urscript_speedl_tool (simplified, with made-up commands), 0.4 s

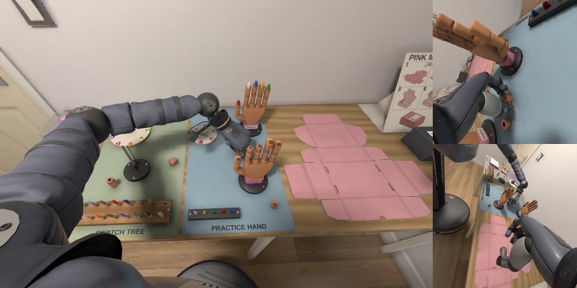R 514 275 160, 0 100 0, -92 0 40, 14, tips 17 26 106, 17 67 108, 6 43 74, -10 40 66, -21 39 60. L 82 530 408, 20 95 24, -76 0 65, 13, tips 15 -33 125, 23 -62 125, 6 -60 125, -10 -41 60, -22 -40 54. Base. Head 19 50. Camera 551, 0 77 64, 100 0 0

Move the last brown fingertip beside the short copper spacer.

right: speedl(in_tool([0.000, 0.000, 0.000, 0.00, 0.00, 0.00]), a=5)
right: rq_move(218)
right: set_thumb([0.000, 0.000, 0.000])
right: set_index([0.000, 0.000, 0.000])
right: set_middle([0.000, 0.000, 0.000])
right: set_ring([0.000, 0.000, 0.000])
right: set_little([0.000, 0.000, 0.000])
left: speedl(in_tool([0.000, 0.000, 0.000, 0.00, 0.00, 0.00]), a=5)
left: rq_move(205)
left: set_thumb([0.000, 0.025, 0.006])
left: set_index([0.002, -0.018, 0.003])
left: set_middle([0.001, -0.017, 0.004])
left: set_ring([0.000, 0.000, 0.000])
left: set_little([0.000, 0.000, 0.000])
set_base([0.000, 0.000, 0.000])
set_head([0.00, 0.00])
